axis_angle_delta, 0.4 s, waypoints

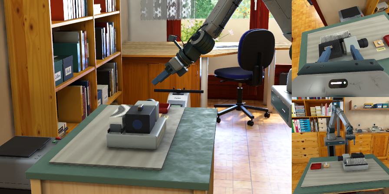R 651 151 980, 73 -16 -66, -26 -96 -5, 65. Camera 578 1829 1317, 7 -97 -23, -100 -7 -1

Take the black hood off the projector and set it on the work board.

position: 5.2 6.1 -3.8; rotation: -0.23 0.42 0.88 9.8
